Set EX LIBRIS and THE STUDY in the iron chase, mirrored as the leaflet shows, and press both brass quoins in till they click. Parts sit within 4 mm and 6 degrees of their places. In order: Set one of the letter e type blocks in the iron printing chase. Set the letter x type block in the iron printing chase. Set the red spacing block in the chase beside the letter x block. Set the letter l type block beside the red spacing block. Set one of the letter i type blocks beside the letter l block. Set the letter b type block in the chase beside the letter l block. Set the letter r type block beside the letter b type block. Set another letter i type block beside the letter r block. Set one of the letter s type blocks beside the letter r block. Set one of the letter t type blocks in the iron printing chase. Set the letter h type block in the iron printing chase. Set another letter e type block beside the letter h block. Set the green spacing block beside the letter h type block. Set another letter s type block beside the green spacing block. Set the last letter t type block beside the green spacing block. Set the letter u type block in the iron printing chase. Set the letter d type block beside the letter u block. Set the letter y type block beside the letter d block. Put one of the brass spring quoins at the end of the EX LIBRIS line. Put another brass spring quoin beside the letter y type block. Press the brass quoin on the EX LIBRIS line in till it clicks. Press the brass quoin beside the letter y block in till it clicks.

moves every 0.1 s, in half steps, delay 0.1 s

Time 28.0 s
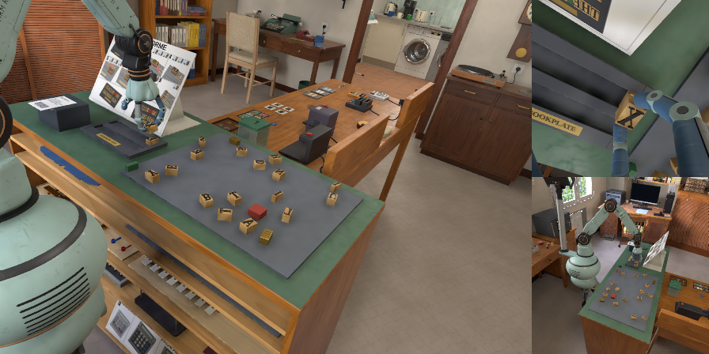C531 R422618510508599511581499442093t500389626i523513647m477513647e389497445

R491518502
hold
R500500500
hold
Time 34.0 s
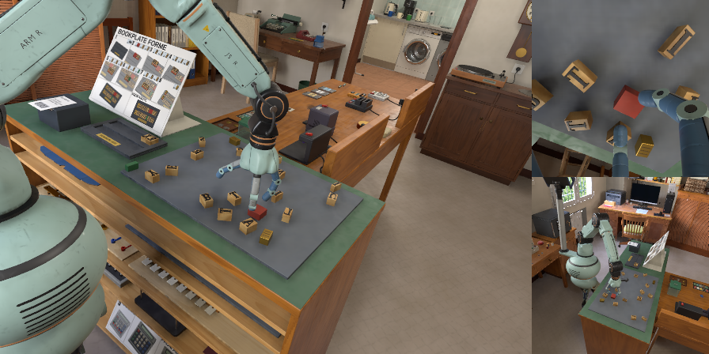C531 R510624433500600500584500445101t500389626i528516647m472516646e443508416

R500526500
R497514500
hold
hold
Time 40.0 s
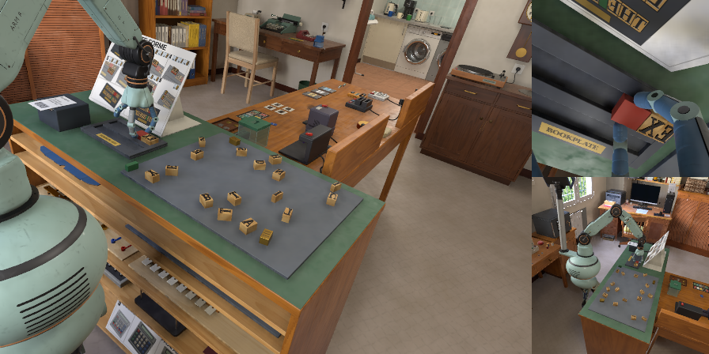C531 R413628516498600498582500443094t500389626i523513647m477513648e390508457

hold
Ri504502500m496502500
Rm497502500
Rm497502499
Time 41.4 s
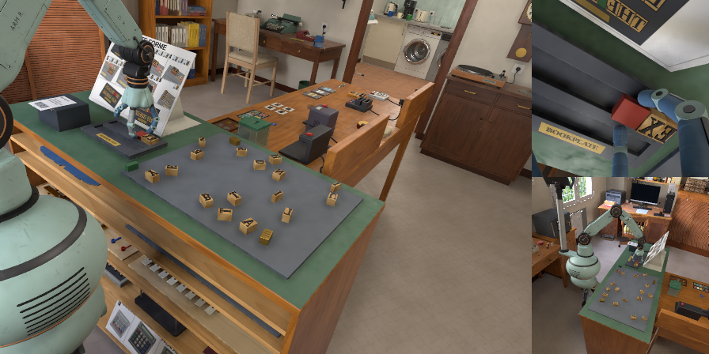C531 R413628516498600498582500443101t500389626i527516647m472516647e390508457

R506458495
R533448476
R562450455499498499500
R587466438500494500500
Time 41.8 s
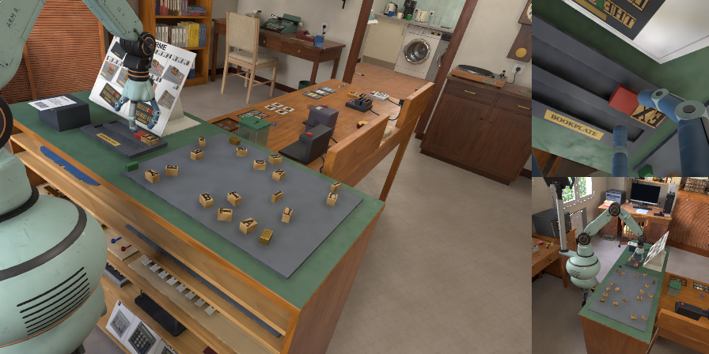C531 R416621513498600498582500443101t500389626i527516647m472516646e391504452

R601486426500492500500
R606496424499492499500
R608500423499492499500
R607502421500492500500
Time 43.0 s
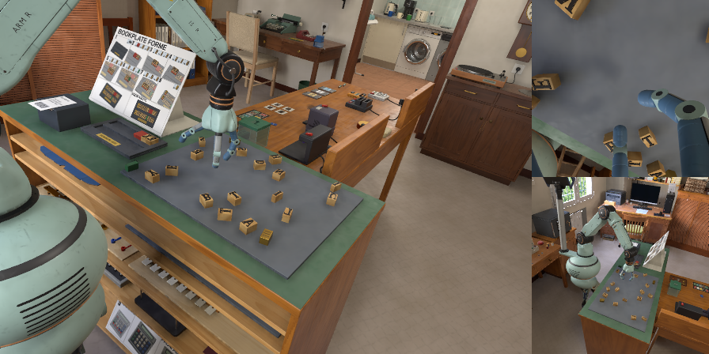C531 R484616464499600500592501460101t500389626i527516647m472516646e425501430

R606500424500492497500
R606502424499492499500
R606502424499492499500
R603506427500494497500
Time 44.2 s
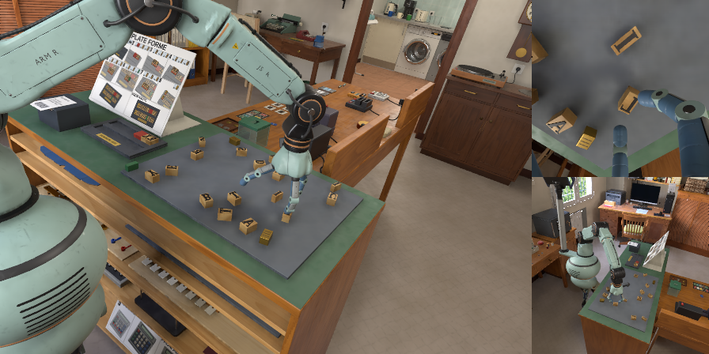C531 R529621432500600500595500470101t500389626i527516647m472516646e454519414

R500518500500498500500
R499532501
R499534501
R500526500
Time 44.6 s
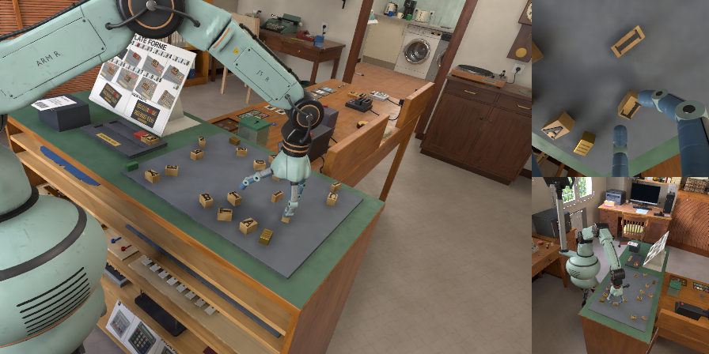C531 R529625432500600500596500471101t500389626i527516647m472516646e455521415

R500514500
hold
hold
Ri496497500m503498501
hold
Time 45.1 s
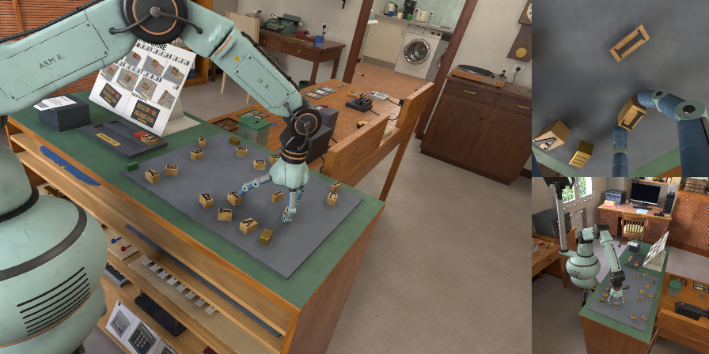C531 R529629432500600500596500471101t500389626i527516647m472516646e455522415

Ri496497500m504498501
Ri497498499m505498499
Rm504498499
Ri496499499m506497498
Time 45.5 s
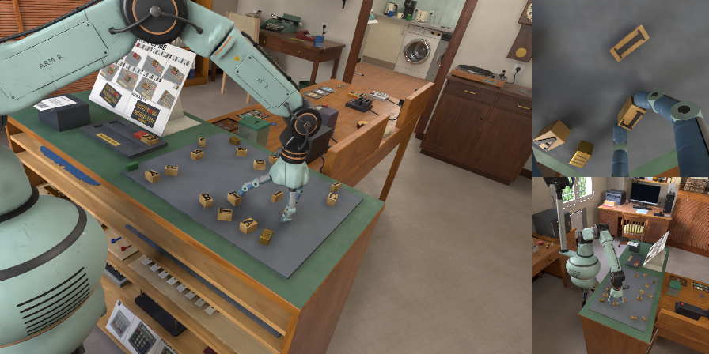C531 R529629432500600500596500471095t500389626i524513647m475514647e455522415

Ri494499499m506498498
Ri493500499m507498498
Ri492501498m507499498
Ri491501498m508500498
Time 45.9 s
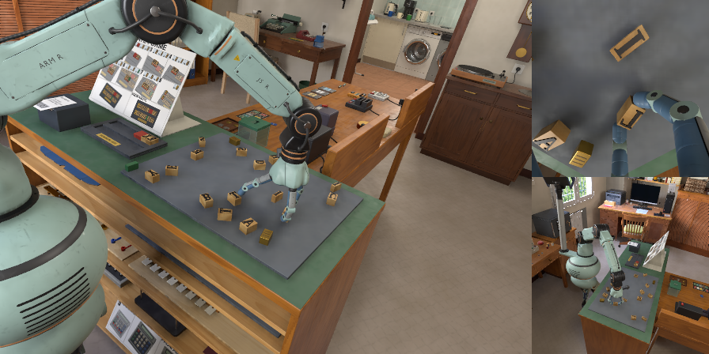C531 R529629432500600500596500471093t500389626i523512647m477512647e455522415

hold
hold
R500482500
R496460504
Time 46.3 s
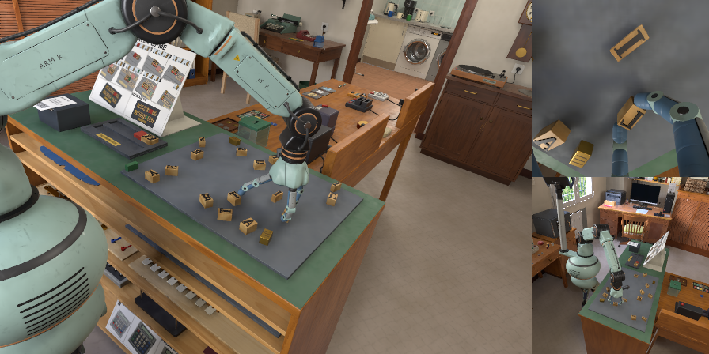C531 R529629432500600500596500471094t500389626i523514647m477513647e455522415

R472448520
R444446539500502500500
R417464558501504499500
R402484571501506499500
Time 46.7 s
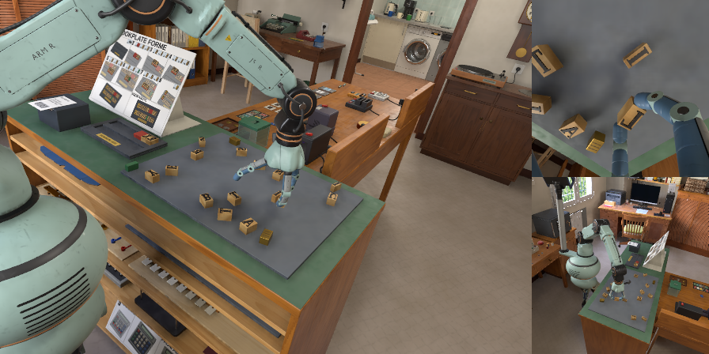C531 R522618436501600500595500470094t500389626i523514647m477513647e449514417

R397494573503506500500
R397498573504506499500
R395500575504506499500
R395500575503508500500
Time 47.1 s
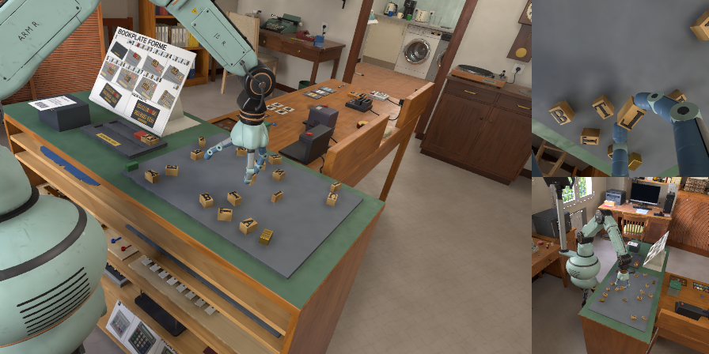C531 R500616453503600502594498466094t500389626i523514647m477513647e433503424

R397500573504508499500
R397498573504508499500
R397498573504508499500
R397500573504508499500
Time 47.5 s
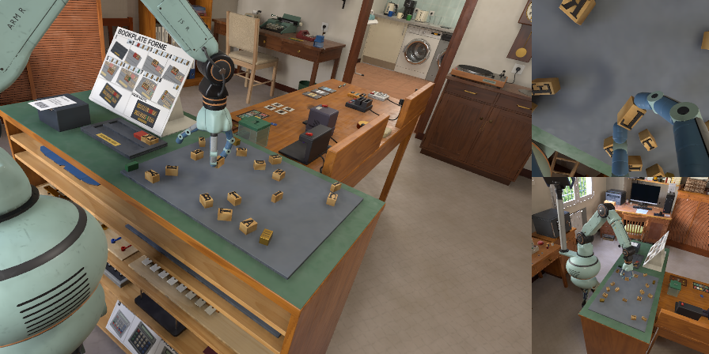C531 R477616469505600504592497460094t500389626i522514647m477513647e418497431

R395500575504508499500
R395500575504508499500
R395500575506508500500
R396500576507506499500
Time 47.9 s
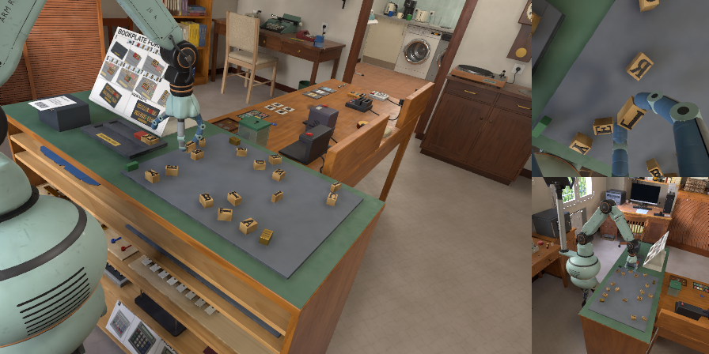C531 R457616483507600506589497455094t500389626i522514647m477513647e405495437

R396498576504506499500
R397500573504506499500
R395500575504506499500
R398500575506506500500
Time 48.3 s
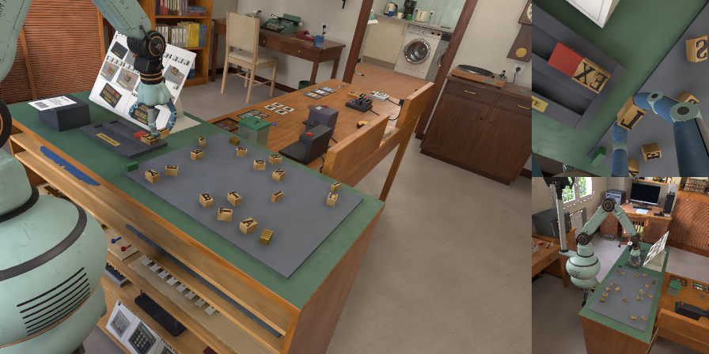C531 R431616502509599509586497450094t500389626i522514647m477513647e392495442

R402508571504504502500
R414516560503504500500
R444524542
R475528520501500501500
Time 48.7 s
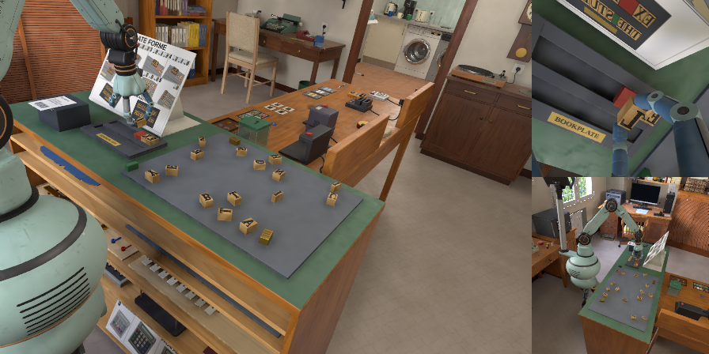C531 R409618517511599511584497446094t500389626i522514647m477513647e383499448

R494518505
R500506500
R500500500
hold
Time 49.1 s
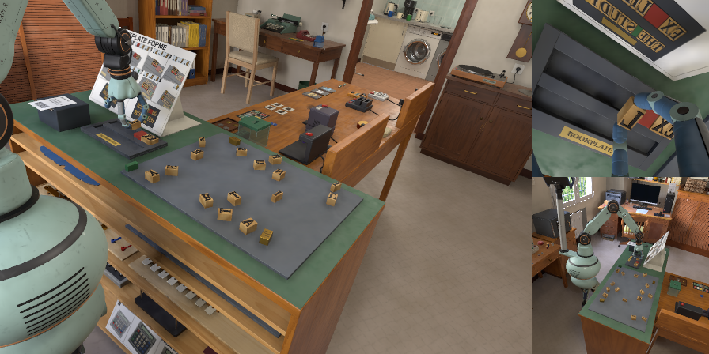C531 R406622520510599511584497446094t500389626i522514647m477513647e382502451

R500502500
R503510500501498501500
R504520499
R503524497
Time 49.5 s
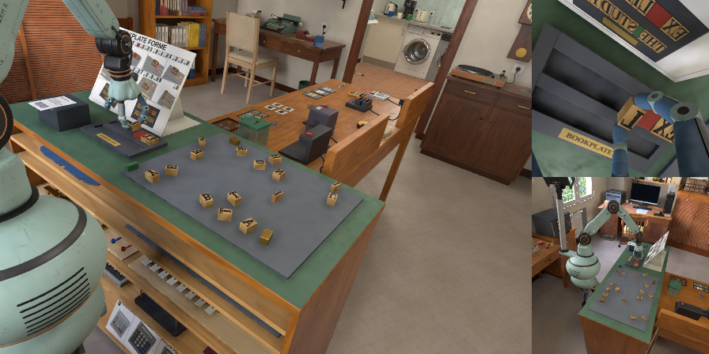C531 R406623520509599512584499446094t500389626i522514647m477513647e382502452

R500522497
R497514497
R497506497499500501500
R501504499493500507500
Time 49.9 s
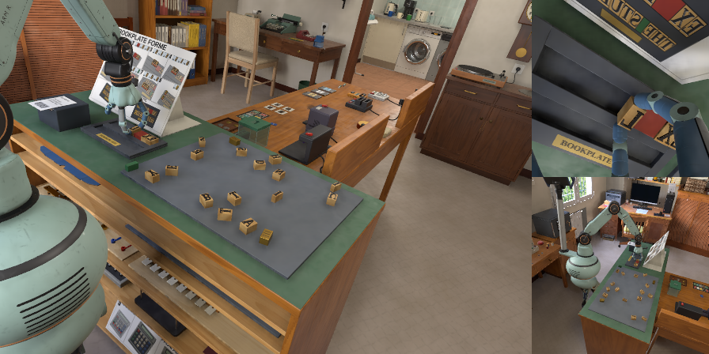C531 R406627520509599512584499446094t500389626i522514647m477513647e383504453

R505504503485500510500
R505504503485500510500
R504502502491500508500
R503500500
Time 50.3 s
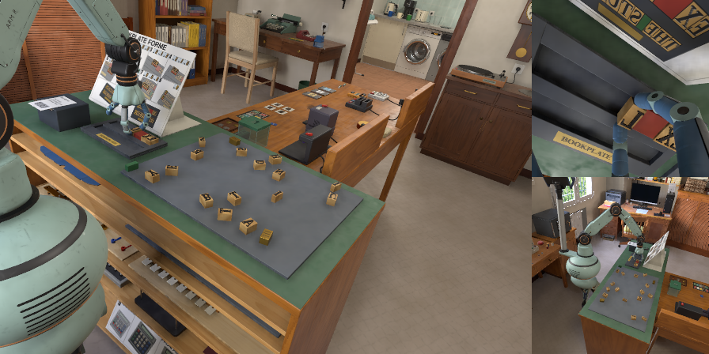C531 R407628520503600503585500447094t500389626i523514648m477513647e385507456

hold
hold
Ri504502500m496502500
Rm497502499
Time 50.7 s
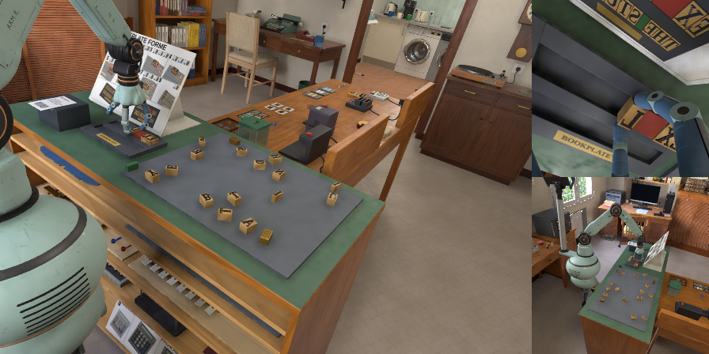C531 R407628520502600502585500447094t500389626i523514648m477513647e386507457

hold
Ri503501500m496502500
Ri501500499m497502500
Ri501500499
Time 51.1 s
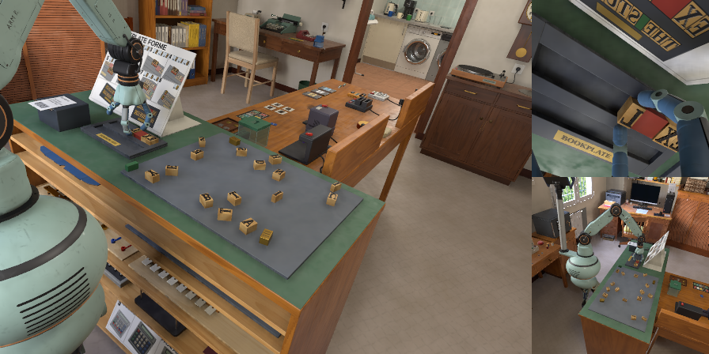C531 R407628520502600503585500447099t500389626i527516648m474515646e386507457

hold
hold
Rm501500500
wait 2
R500482500
R506462498
R532450482
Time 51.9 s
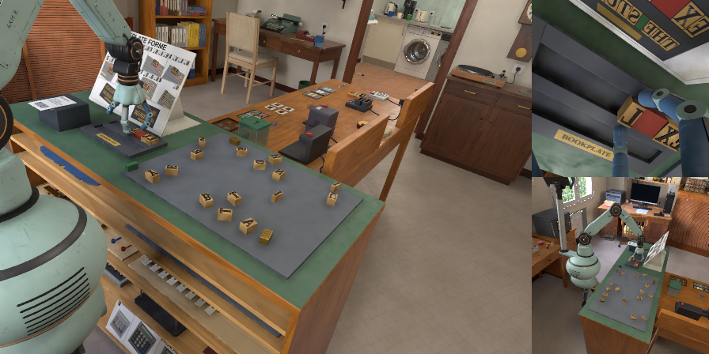C531 R407627520502600502585500447101t500389626i527516647m472516646e386507456

R560448465
R585466451499502499500
R600486441497504500500
R607496437499504501500
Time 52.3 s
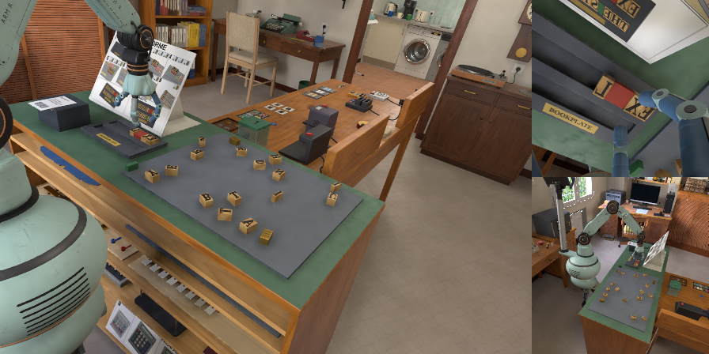C531 R419617513502600503584500446101t500389626i527516647m473516646e390500449

R608500438
R608500438499504499500
R608500438497506500500
R608500438
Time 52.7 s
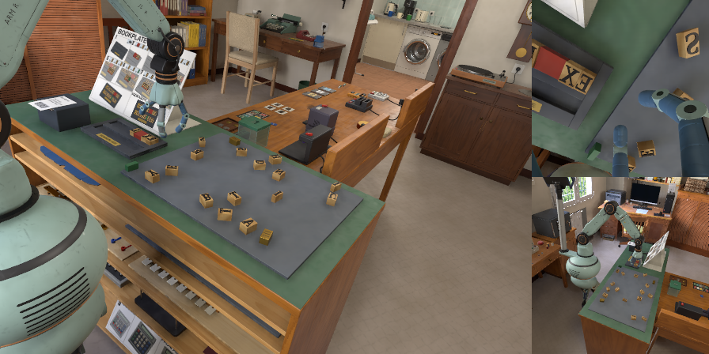C531 R443616499501600502583501444101t500389626i527516647m473516646e402499444

R606502438499504499500
R607502437499506499500
R607500440
R608500438497504500500
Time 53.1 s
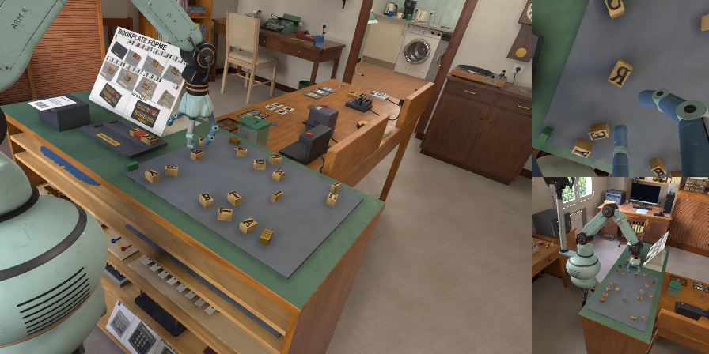C531 R467616485500600502581501441101t500389626i528516647m473516646e415500439

R607500440497506500500
R608500438
R608500438499504499500
R607502437
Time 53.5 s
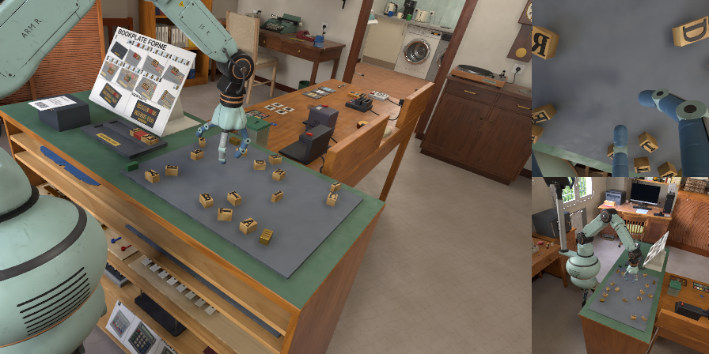C531 R491616471500600501579501438101t500389626i528516647m473516646e429506434

R606502438499504499500
R601506442
R592512447
R564520464
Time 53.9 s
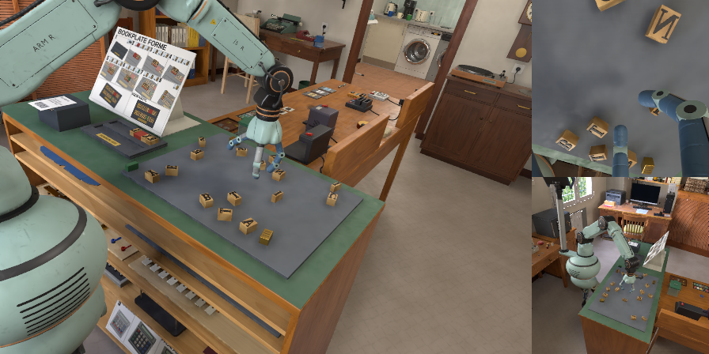C531 R514617458499600500577500436101t500389626i528516647m473516646e444514427

R532524482
R512516495
R503506500501502499500
hold
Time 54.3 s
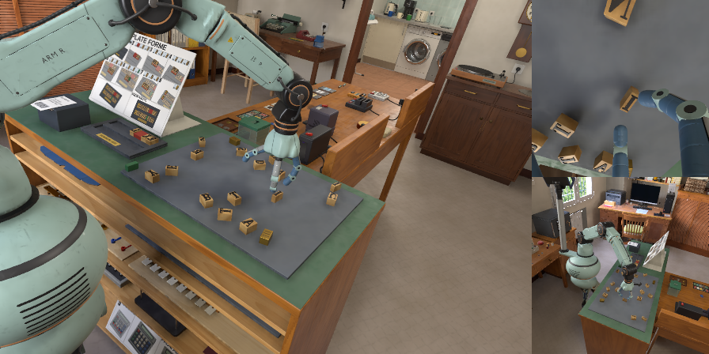C531 R524621452500600500577500436101t500389626i528516647m473516646e450521425

R497500500500500500500
R499502501
R500518500
R500534500
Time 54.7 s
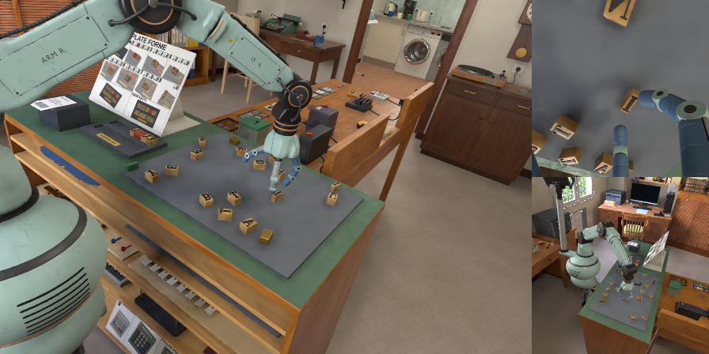C531 R523621452500600500577500436101t500389626i528516647m473516646e450521425

R500534500
R500528500
hold
R499504501
